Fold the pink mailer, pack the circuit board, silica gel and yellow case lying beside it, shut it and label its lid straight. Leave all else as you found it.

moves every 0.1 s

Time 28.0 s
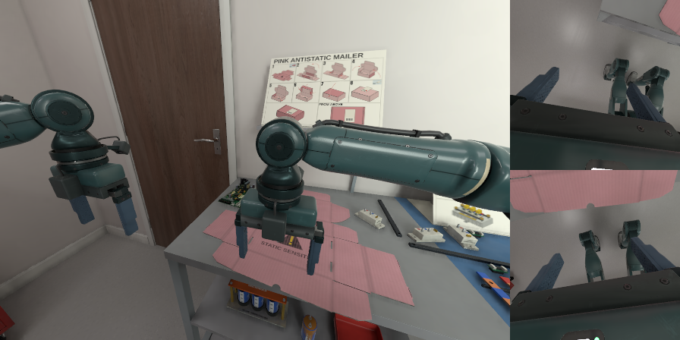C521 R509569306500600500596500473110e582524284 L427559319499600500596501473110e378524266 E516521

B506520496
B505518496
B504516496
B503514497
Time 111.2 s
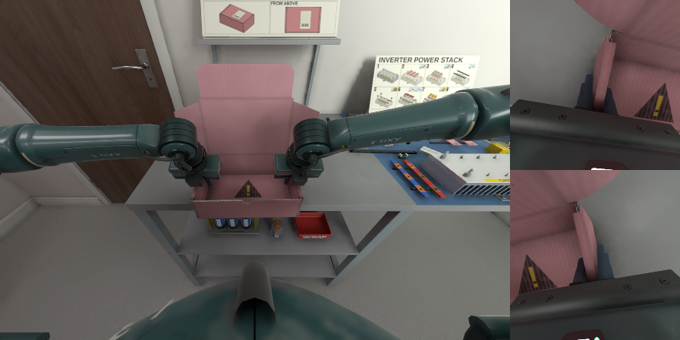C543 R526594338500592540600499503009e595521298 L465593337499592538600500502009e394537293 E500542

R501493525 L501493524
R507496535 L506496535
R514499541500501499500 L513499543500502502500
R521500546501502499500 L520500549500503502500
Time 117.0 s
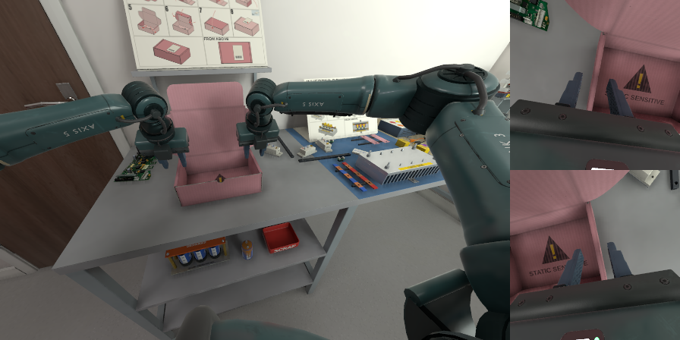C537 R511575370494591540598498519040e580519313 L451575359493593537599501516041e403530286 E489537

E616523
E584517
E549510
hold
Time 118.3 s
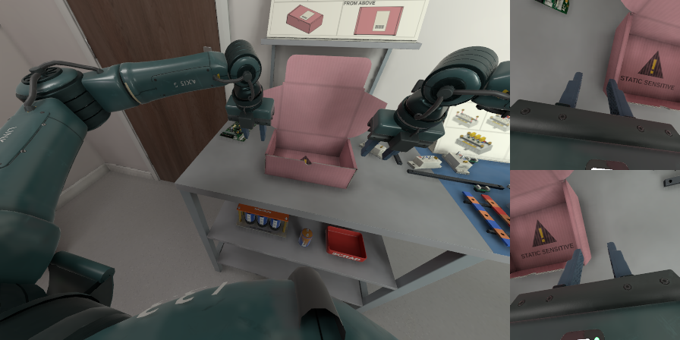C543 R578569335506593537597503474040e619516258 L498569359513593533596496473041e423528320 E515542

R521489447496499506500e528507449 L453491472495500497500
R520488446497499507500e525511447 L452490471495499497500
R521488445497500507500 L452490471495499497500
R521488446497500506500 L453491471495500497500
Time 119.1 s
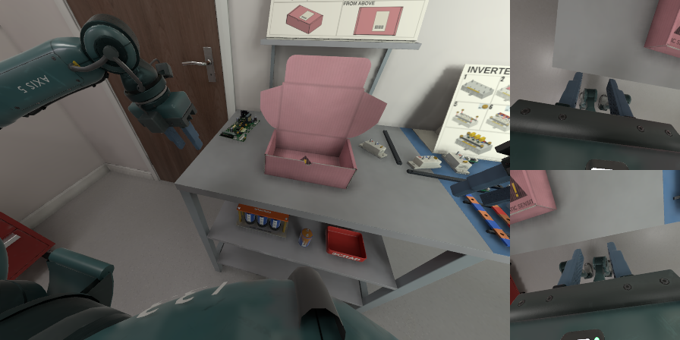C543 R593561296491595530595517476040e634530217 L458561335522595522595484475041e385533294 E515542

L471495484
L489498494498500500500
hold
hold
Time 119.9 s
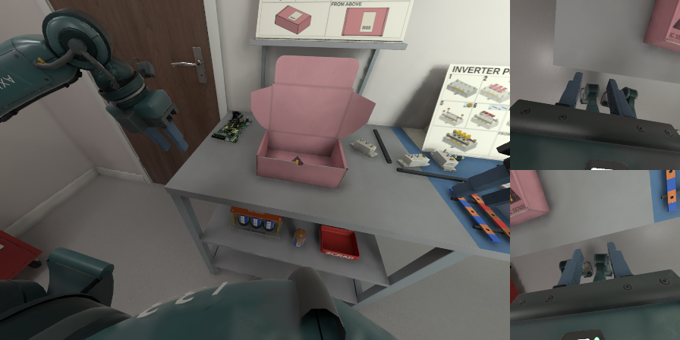C542 R593560296491595530595517475040e634530217 L453560332523595521595483475041e381535288 E515542

B526475443
B528472438
B527474441
B523478450
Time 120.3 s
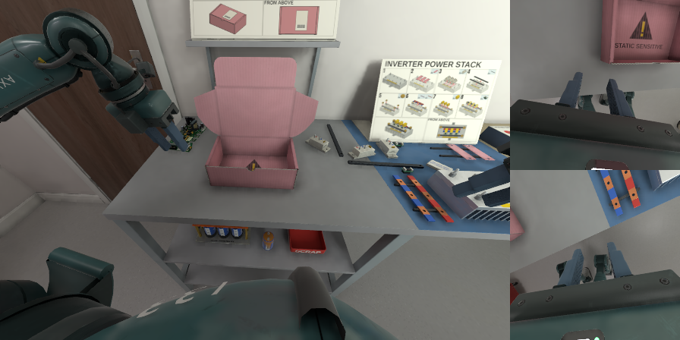C543 R593561296491595530595517475040e632530218 L453560332522595520595483475041e377535284 E515542

B516485464
L499500499 B507494484
hold
hold
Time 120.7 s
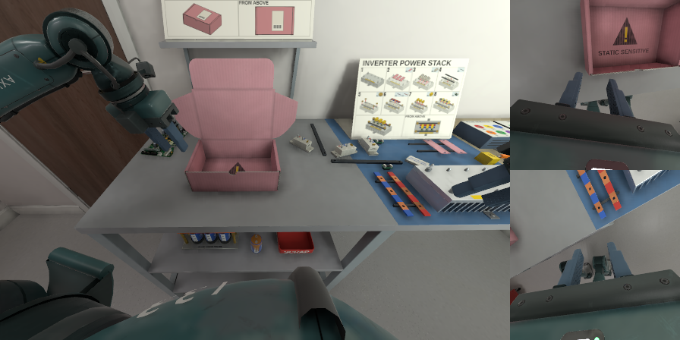C543 R593560296491595530595517475040e634530217 L453560332522595520595483475041e381535288 E515542

hold
hold
hold
hold
L484504510496483497507
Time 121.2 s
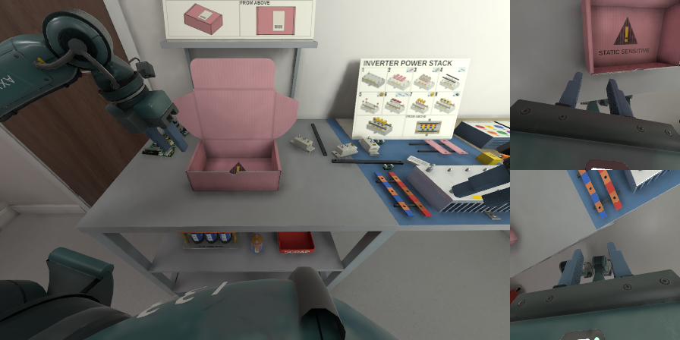C543 R593560296491595530595517475040e634530217 L453560332522595520595483475041e380535287 E515542

L468507520493466495514
L462509524492459494500
L464509525492458494508
L466510526493458494500
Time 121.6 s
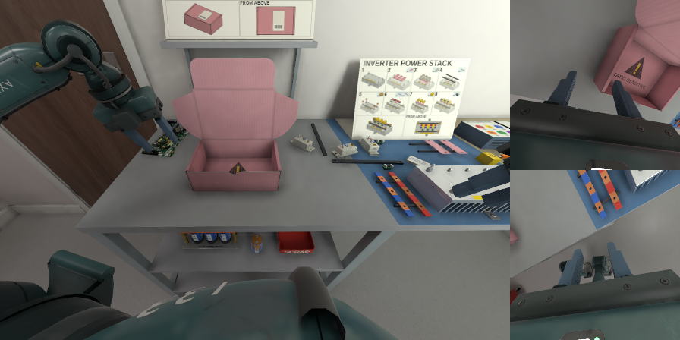C543 R593560296491595530595517475040e634530217 L439563341519596521592475531061e377537283 E515542

L468510527493459494507
L471509528494458493500
L475508529494458493507
L480509531495459494500
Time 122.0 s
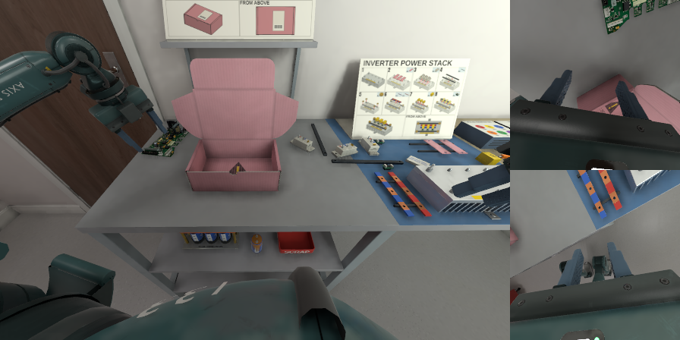C543 R593560296491595530595517475040e634530217 L426567353516596522553473580075e378538283 E515542

L484509533495459494507e509497515
L488509534495458494500e511494517
L489508535496458493507e513495520
L490508535497458493500
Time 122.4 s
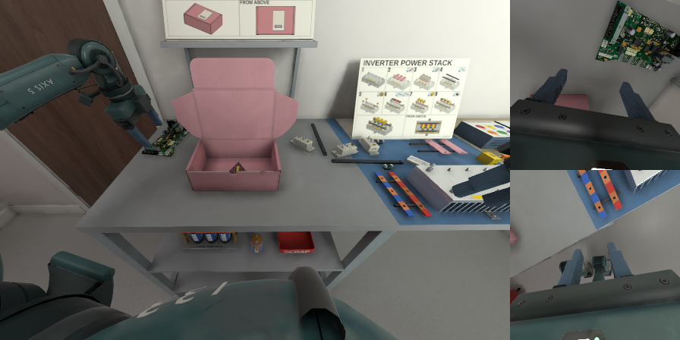C543 R593560296491595530595517475040e634530217 L420571368512597522494479597089e382536291 E515542

L491508535497458493507
L491508536497458493500
L491508537498458494507
L491508537498458494500
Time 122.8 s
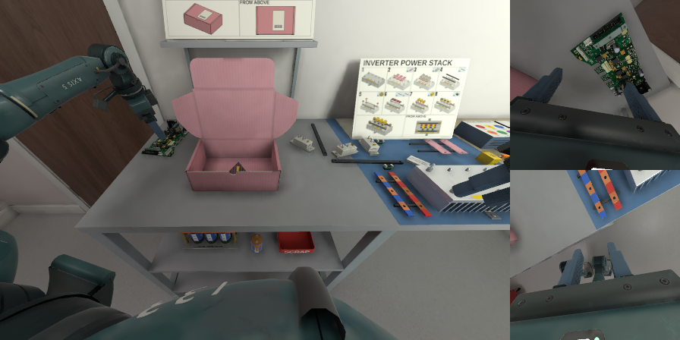C543 R593560296491595530595517475040e634530217 L416575383508597523436488576103e390536301 E515542

L491508537499459493507
L492508538499458492500
L493507536499461493500
L496504523500475496500
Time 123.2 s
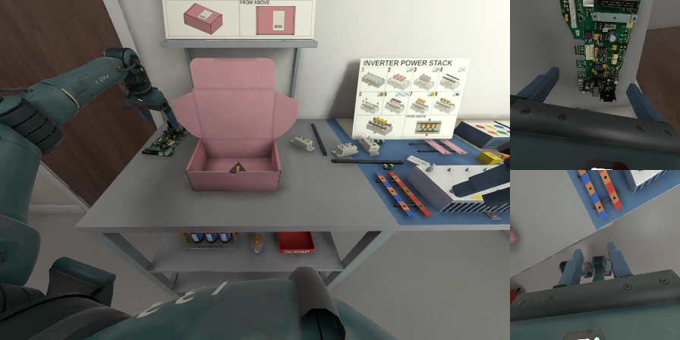C543 R593560296491595530595517475040e634530217 L413579399505597523403499526110e404536313 E515542

hold
L499500501
hold
hold
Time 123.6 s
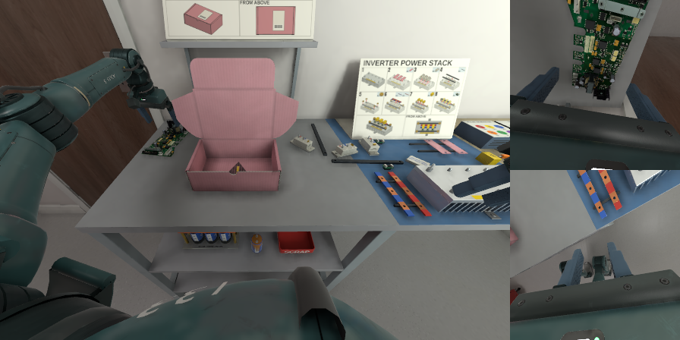C543 R593560296491595530595517475040e634530217 L412579401505597524402500518110e407536314 E515542

L500519504500500500500
L499537507500499500500
L499539506
L499528502
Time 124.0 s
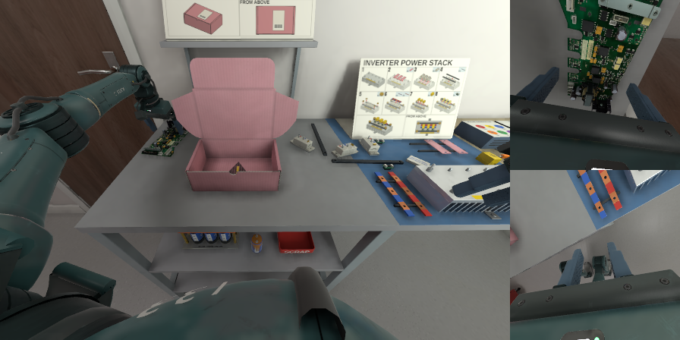C543 R593560296491595530595517475040e634530217 L412589403504597523401500517110e409541315 E515542

L500520500
L500516500
L500509500
hold
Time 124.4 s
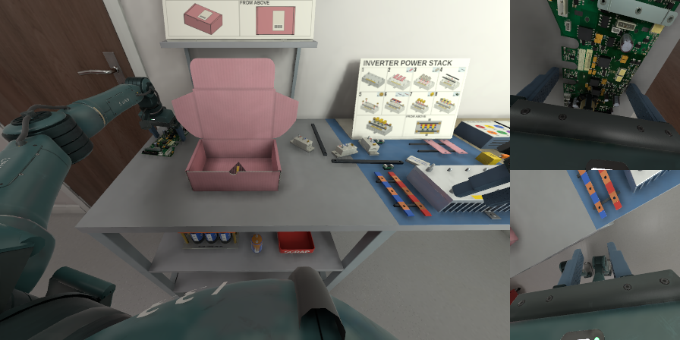C543 R593560296491595530595517475040e634530217 L412597403505597524401500517110e408544315 E515542

hold
L500502501500500501480
L500501501
hold
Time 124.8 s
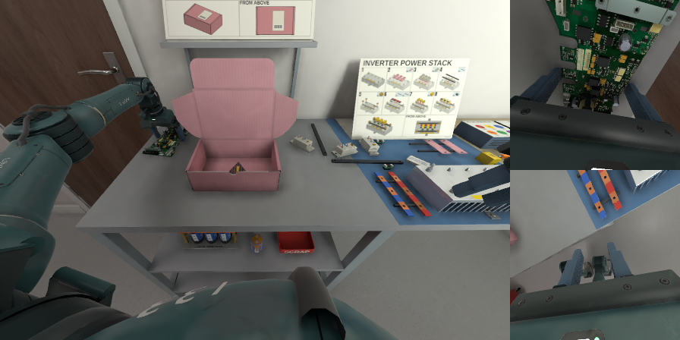C543 R593560296491595530595517475040e634530217 L412597403505597524401501517104e409544316 E515542

hold
hold
L499493500
L499483500
L500469500
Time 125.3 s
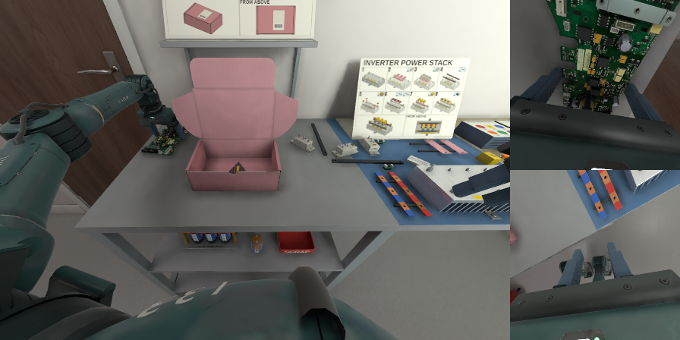C543 R593560296491595530595517475040e634530217 L412594403504597524401500517103e408542315 E515542

L500462497500501500500
L501469483500507500500
L501482467500513500500
L500489459499516499500
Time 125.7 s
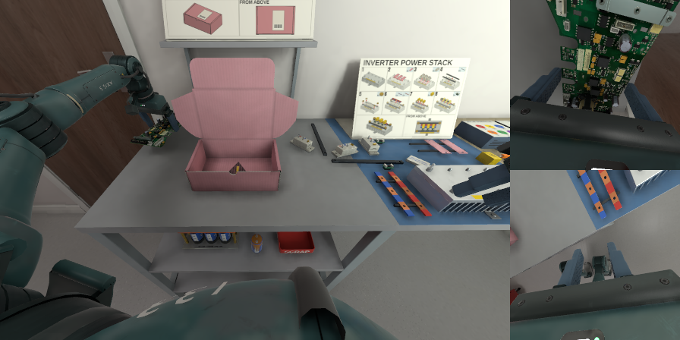C543 R593560296491595530595517475040e634530217 L412583399505597524403499524103e400538310 E515542

L503488452499520499500
L506485443499524499500e461498460
L508484438499527499500e465498459
L510484440499529499500
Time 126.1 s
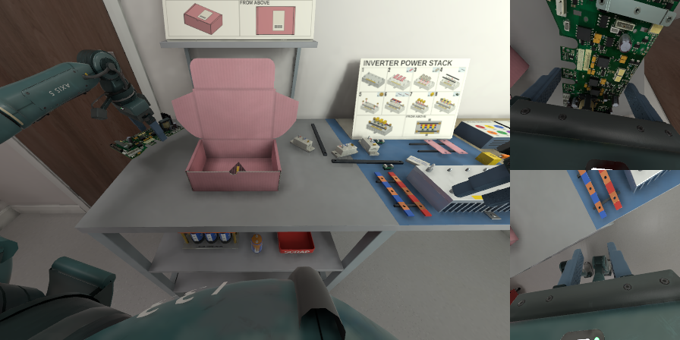C543 R593560296491595530595517475040e634530217 L414576374513597521417499556103e384538293 E515542

L511486445499529499500
L510488451499529499500
L510490458499529500500
L509493466499528500500
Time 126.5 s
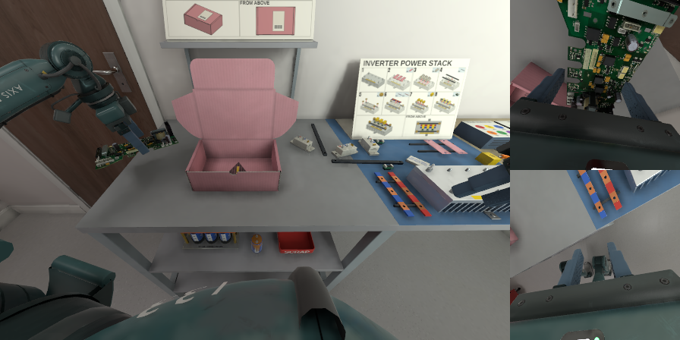C543 R593561296491595530595517475040e634530217 L418571355520597514444499583093e376539281 E515542

L513498474499523500500
L513500485499513499500
L508500494
hold
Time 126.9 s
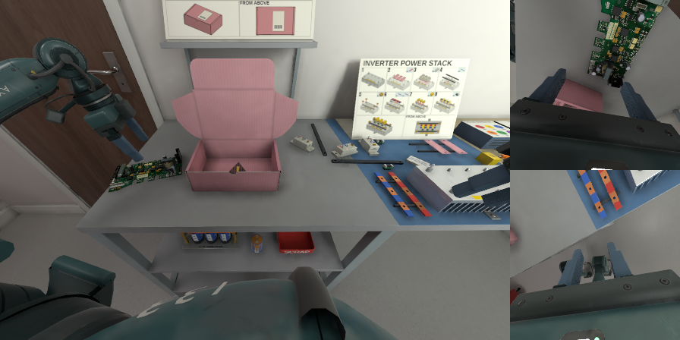C543 R593561296491595530595517475040e634530217 L423570345523597508468499595090e375539279 E515542

hold
L493512509498501505510
L486523518497502511520
L482529522496502513500
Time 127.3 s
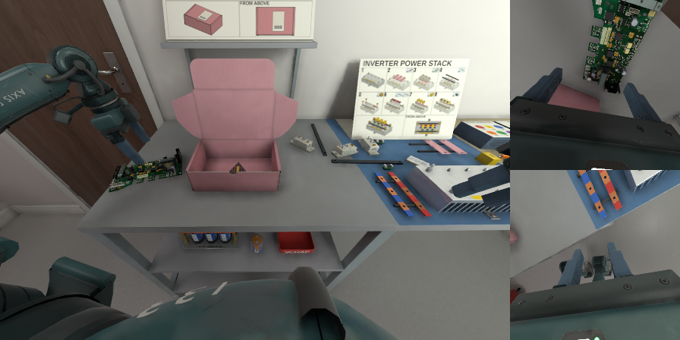C543 R593560296491595530595517475040e634530217 L420575349516599506469500595105e377539282 E515542

L483526520496502512500
L489516512497502508500
L497506504499501503500
L500500500
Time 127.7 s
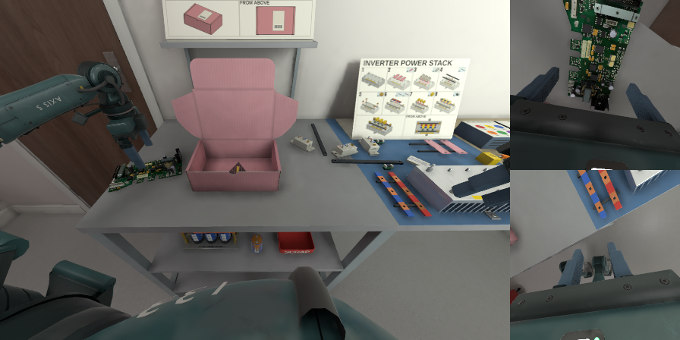C543 R593561296491595530595517475040e634530217 L415582355505600501472501596110e380540288 E515542

hold
hold
hold
L499515499500498500500
L498530498500497500500
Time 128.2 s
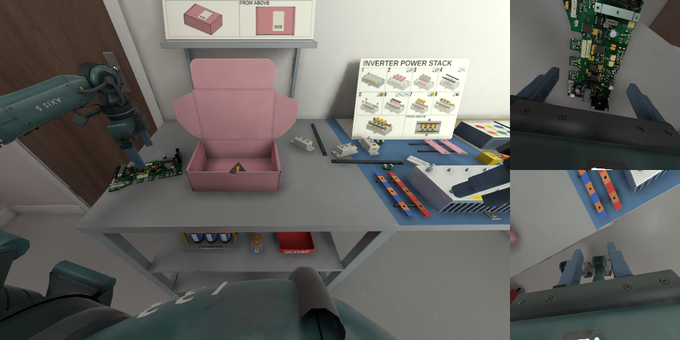C543 R593561296491595530595517475040e634530217 L415584355505600501470500596110e380540288 E515542

L498534498500498500500
L500528499
L500521499
L500516500
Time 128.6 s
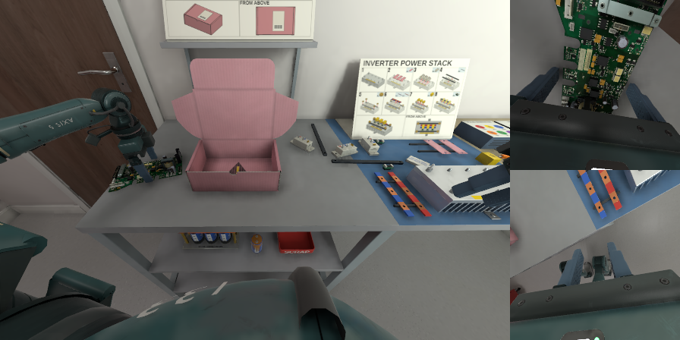C543 R593561296491595530595517475040e634530217 L415595354505600501469500595110e379543286 E515542

L500509500
hold
hold
L500504500500500500480
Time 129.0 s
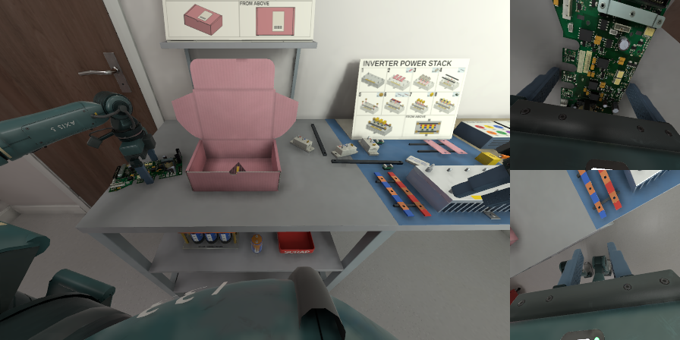C542 R593561296491595530595517475040e634530217 L415597354505600502469500595109e379543287 E515542

L500502500
hold
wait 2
L500496500
L500490500
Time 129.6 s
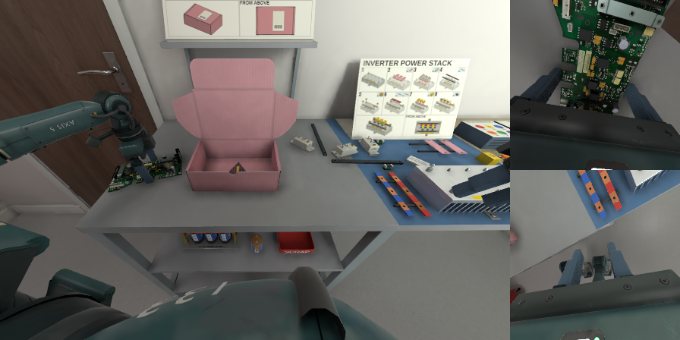C543 R593560296491595530595517475040e634530217 L415596354505600501469500595103e379543286 E515542

L500478501
L501469500
L502461495500503500500
L503457490500505500500
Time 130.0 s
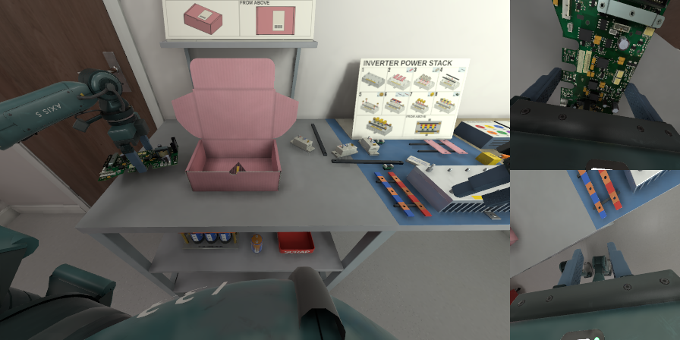C543 R593560296491595530595517475040e634530217 L415585353505600501470500595103e379541286 E515542

L504462487500507500500
L505471487500507500500
L509483489500506500500
L515492490500504499500
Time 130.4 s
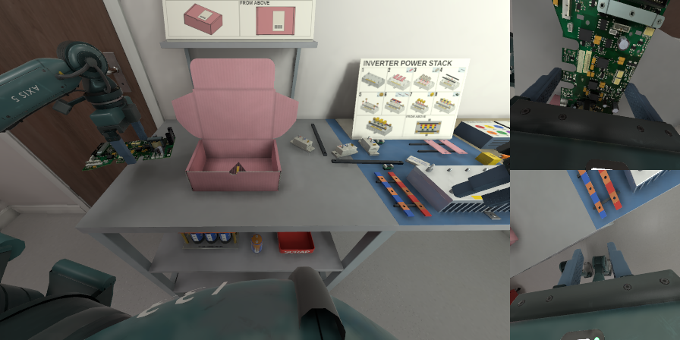C543 R593560296491595530595517475040e634530217 L418572347505600502480499598103e379539285 E515542

L524497492499504500500e503496504
L531497493499504500500
L539497495500504500500
L544498496500504500500
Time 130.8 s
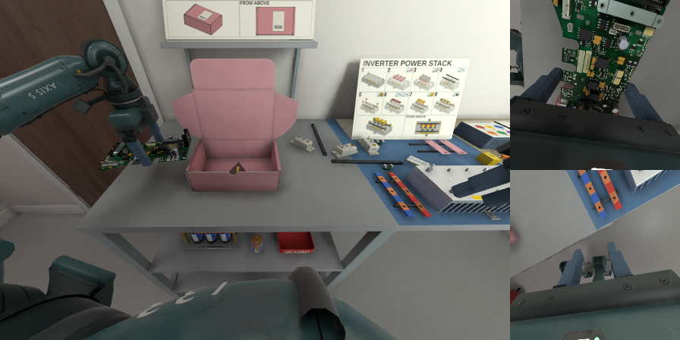C543 R593561296491595530595517475040e634530217 L430572345505600501485500599103e381538290 E515542

L549498498500504500500
L552497500500504499500
L553498501500504499500e528493530
L552499502501504500500e529492528
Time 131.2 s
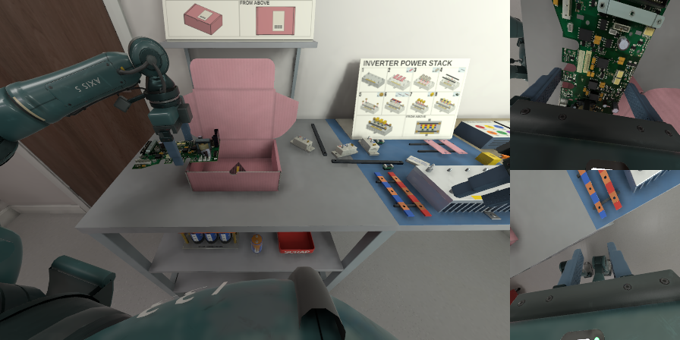C543 R593561296491595530595517475040e634530217 L455571344505600500492501600103e391536302 E515542

L551498503501504500500
L548498504500504500500
L543499505500504500500
L538501506501504500500
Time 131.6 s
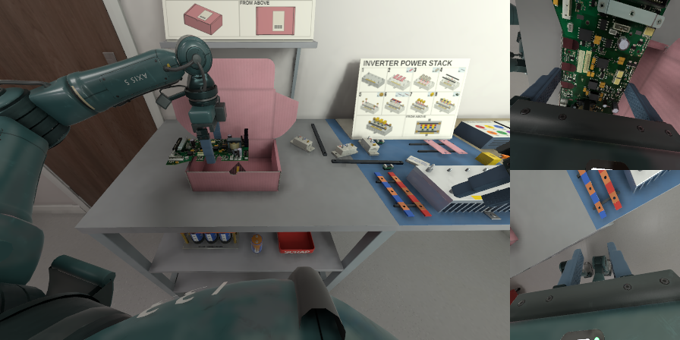C543 R593561296491595530595517475040e634530217 L474571346505600500498500600103e405534313 E515542

L533505508
L529511510500501499500
L524518510
L518523508
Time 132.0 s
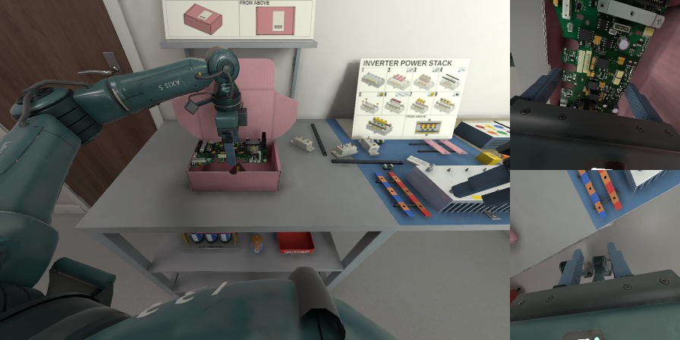C543 R593561296491595530595517475040e634530217 L485575350505600499499501600103e416535319 E515542

L509529504
L502532502
L500532500
L500529500
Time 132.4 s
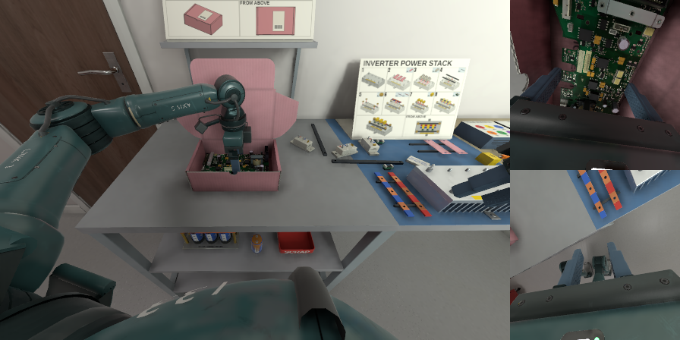C543 R593561296491595530595517475040e634530217 L488590351505600500499500600103e417541320 E515542

L500522499e497506499
L499514500
L499508500
L500505500
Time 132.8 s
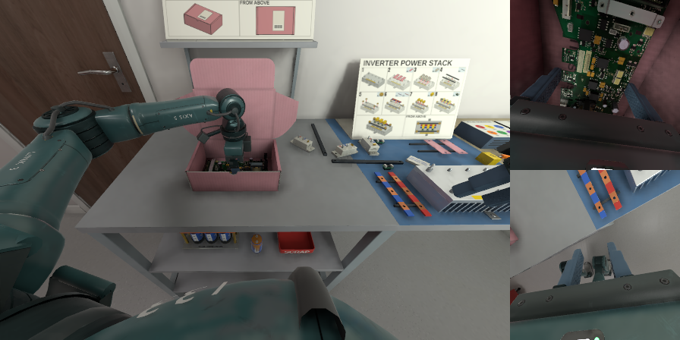C543 R593560296491595530595517475040e634530217 L487596351506600500499500600103e417543319 E515542

hold
hold
L500500500
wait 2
L502501500
L503502500501500500510
hold
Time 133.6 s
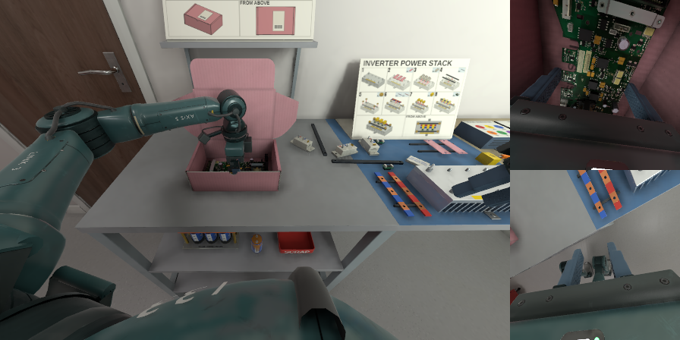C543 R593560296491595530595517475040e634530217 L488596351505600500499500600107e418543320 E515542

hold
hold
L501501499
L501496499
L501487499
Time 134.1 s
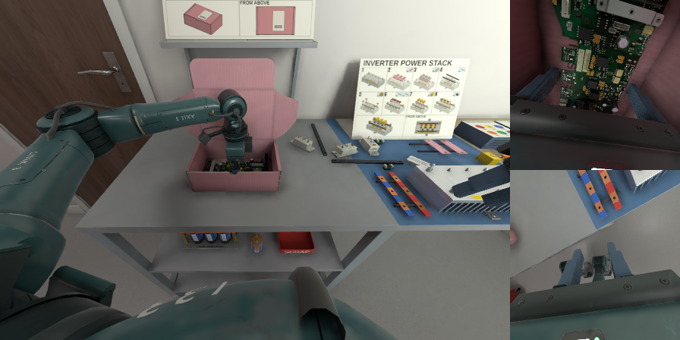C543 R593560296491595530595517475040e634530217 L488596351505600500499500600110e418543320 E515542

L500470500
L500457499
L500452498
L500454497500502501492
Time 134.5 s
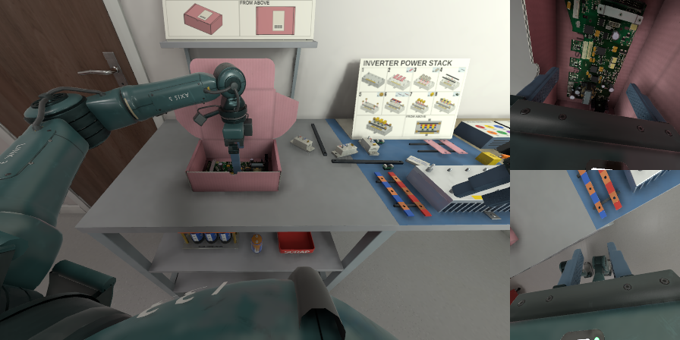C543 R593560296491595530595517475040e634530217 L488580351506600501499500600110e418536320 E515542

L497464496502513502500
L494475495504526503485
L488481493504532504500
L483483491504533505492
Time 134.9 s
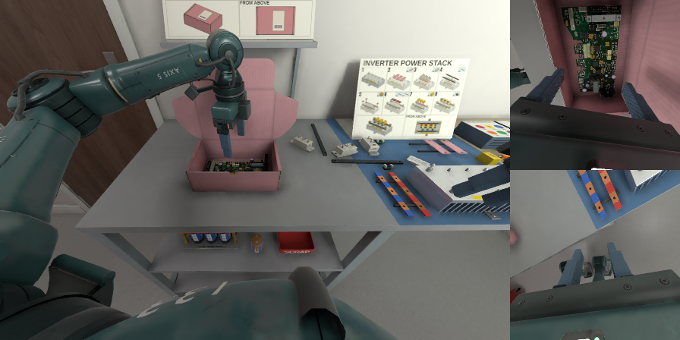C543 R593560296491595530595517475040e634530217 L486568348502600504531495595095e417531319 E515542

L478485489504533505500e481491490
L473487487504532506491e477485486
L468490484503532507500e473488483
L465492482502532507492
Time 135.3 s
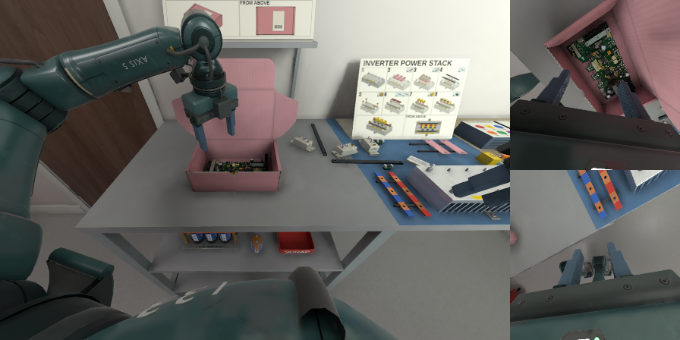C543 R593560296491595530595517475040e634530217 L474562343498599511572494569078e407527313 E515542

L461494481502533507500
L462495481502530507500
L476498487501519505500
hold
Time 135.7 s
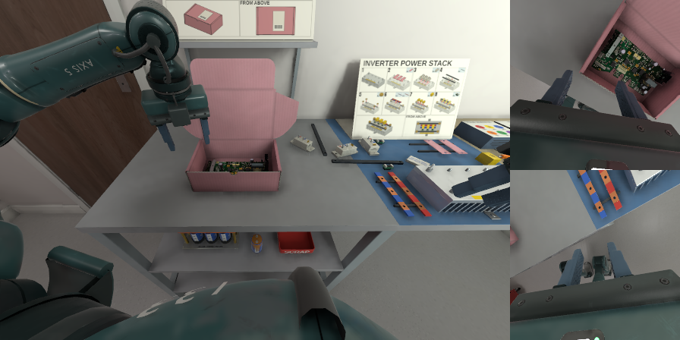C543 R593560296491595530595517475040e634530217 L460560335494598517594499535070e396528305 E515542

hold
hold
hold
B500499500
B500498500
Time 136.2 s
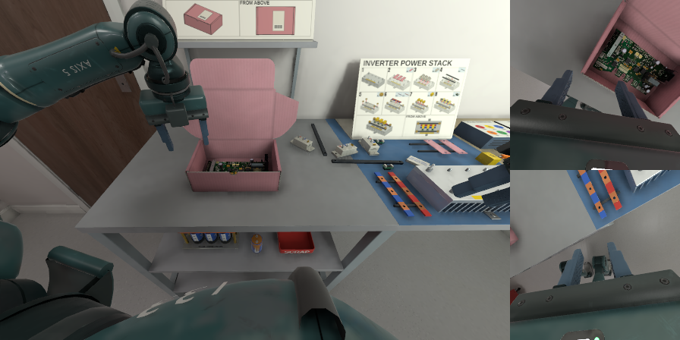C543 R593560296491595530595517475040e634530217 L460560335494598516594500535070e396528305 E515542

L500500500 B500496501
B501494501
B501492501
B501490502
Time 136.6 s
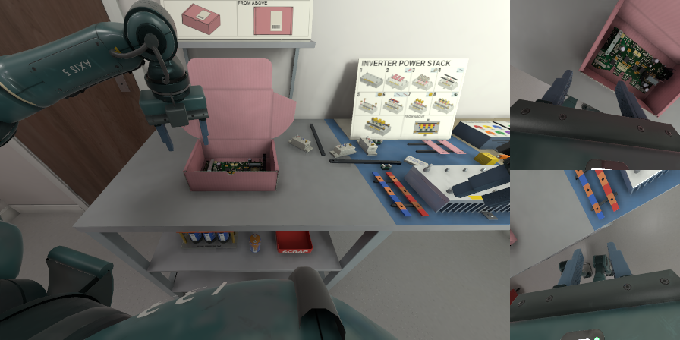C543 R593560296491595530595517475040e634530217 L460560335494598516594500535070e395528305 E515542

B501489502
B501487502
B501485502
L500500500 B501484503
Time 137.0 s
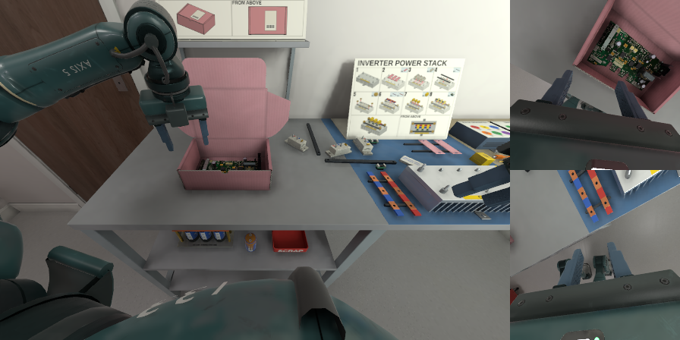C543 R593560296491595530595517475040e634530217 L460560335494598516594500535070e396528305 E515542

B502483503
B502481503
B502479504
B502477504
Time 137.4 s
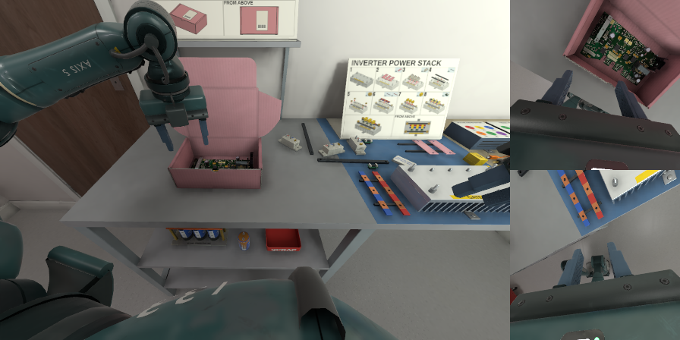C543 R593560296491595530595517475040e634530217 L460560335494598516594500535070e395528305 E515542

B502476504
B502475504
B502473505
B503471505
